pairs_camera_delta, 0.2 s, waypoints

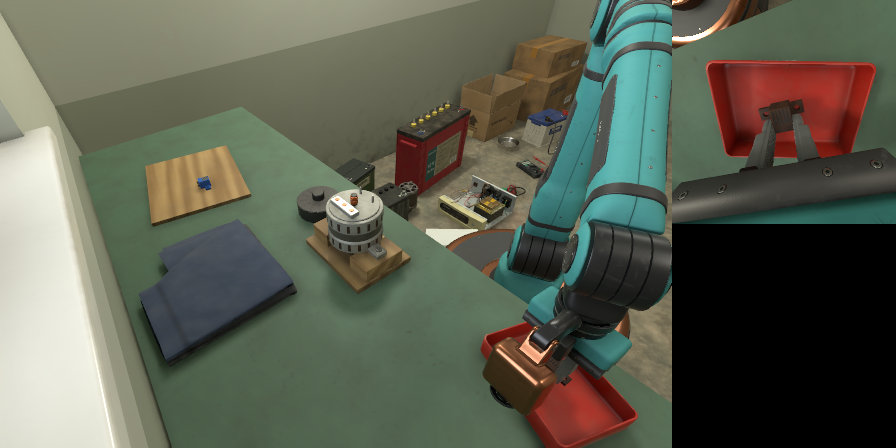R 324 215 549, 6 76 65, 51 53 -67, 23. Base. Camera 1391, -7 -76 -64

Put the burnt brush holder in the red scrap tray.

position x=+7 y=+21 z=+9 rotation rx=-0.4 ry=+0.2 rz=-0.1 grip=-23 | base forward=+0 left=+0 turn_left=+0.0
